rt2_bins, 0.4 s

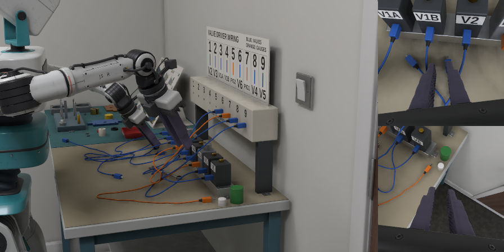R 512 -372 220, 44 25 -86, 49 -87 0, 23. L 511 251 46, 55 21 -81, 35 -94 0, 20. Base. Camera 264 -1794 626, 18 95 -24, 98 -19 -2

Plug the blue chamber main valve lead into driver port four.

0 128 128 128 128 128 128 209 137 119 119 128 128 124 215 128 128 128
